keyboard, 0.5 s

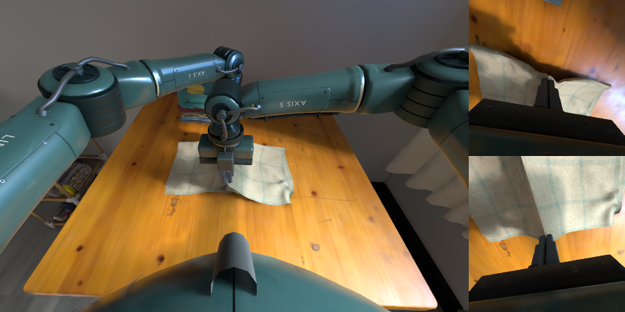R -17 383 298, -1 100 0, 100 1 -4, 2. L -14 385 475, 1 100 -2, 100 -1 -3, 2. Base. Head 0 46. Camera 1209, 0 72 70, 100 0 0

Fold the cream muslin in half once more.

R> f13 L> f13 z2
